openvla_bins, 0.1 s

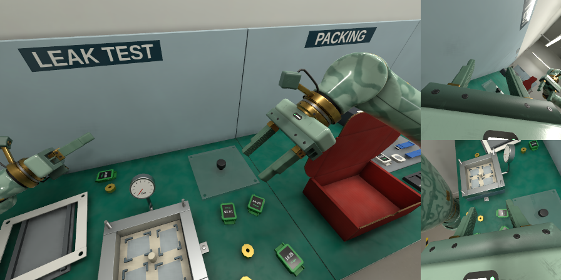R 91 42 347, -69 67 28, -29 -60 74, 60. L -329 -5 475, 65 -58 49, 60 -1 -80, 63. Base. Camera 475, 0 -78 -63

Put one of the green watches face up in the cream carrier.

128 128 128 128 128 128 138 127 126 131 124 123 114 146 128 128 128
